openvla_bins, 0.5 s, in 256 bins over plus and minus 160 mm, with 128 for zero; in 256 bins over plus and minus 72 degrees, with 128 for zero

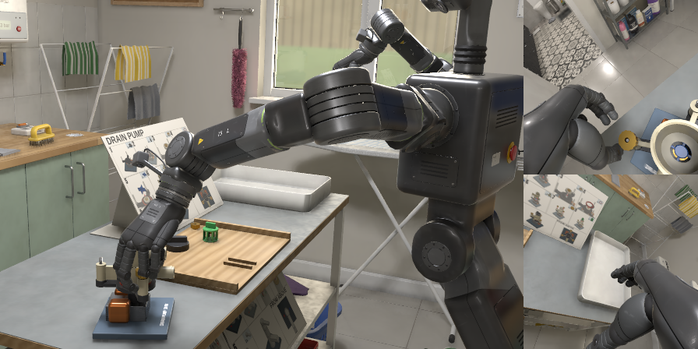R 230 -215 1676, -4 97 23, -79 -17 59, 96, tips 15 -12 123, 21 106 124, 4 106 125, -13 107 122, -28 104 102. L -205 174 1021, -9 93 35, 53 -25 81, 34, tips 11 -21 124, 23 -70 125, 6 -70 126, -10 -40 66, -21 -39 60. Base. Camera 539, 4 -97 -23

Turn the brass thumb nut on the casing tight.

128 128 127 128 128 128 255 128 128 128 128 128 128 128 128 128 128 128 128 128 128 128 110 127 131 128 128 128 75 130 128 128 128 128 128 128 128 128 128 128 128 128 128 128 128 128 128
